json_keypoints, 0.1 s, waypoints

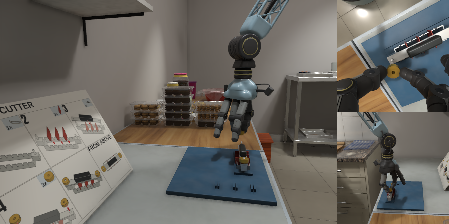R 622 -237 111, 0 0 -100, 80 60 0, 21, tips 0 -22 175, 30 94 176, 0 22 178, -30 101 174. Camera 1005 537 334, -16 -97 -19, -99 17 -2
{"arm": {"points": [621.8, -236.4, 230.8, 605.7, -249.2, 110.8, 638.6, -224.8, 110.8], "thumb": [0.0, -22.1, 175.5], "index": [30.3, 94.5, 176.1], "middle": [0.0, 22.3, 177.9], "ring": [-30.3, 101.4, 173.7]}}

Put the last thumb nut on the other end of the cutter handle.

{"arm": {"points": [618.7, -234.7, 224.7, 608.1, -243.1, 104.8, 629.6, -227.0, 104.7], "thumb": [0.0, -15.9, 173.2], "index": [30.3, 95.4, 175.9], "middle": [0.0, 11.3, 174.5], "ring": [-30.3, 96.1, 175.7]}}
